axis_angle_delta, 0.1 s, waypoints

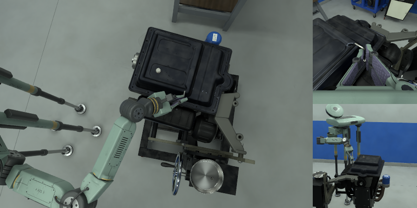R 394 729 1024, 19 78 -60, 97 -24 -1, 4. Camera 476 552 1885, -14 9 -99, 56 83 0

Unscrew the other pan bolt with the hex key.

position: 0.3 0.0 0.0; rotation: 0.00 0.00 1.00 15.5; gripper: 0.0
